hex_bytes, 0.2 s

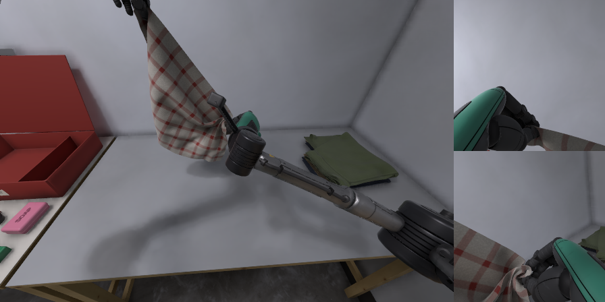R 8 263 436, -47 54 70, 72 -22 66, 0, tips 16 47 121, 21 61 127, 2 57 127, -13 50 122, -27 51 109. L -169 -4 446, -4 81 59, 6 59 -81, 0, tips 16 -42 124, 22 -51 126, 4 -44 124, -12 -47 122, -28 -49 109. Base. Head 0 30. Camera 511, 0 64 77, 100 0 0

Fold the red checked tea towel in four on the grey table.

84679F8767CF8E3938FFF8008008008008008008008008008008008008008008008D17657838247E47D4FFF800800800800800800800800800800800800800800800800800800800800
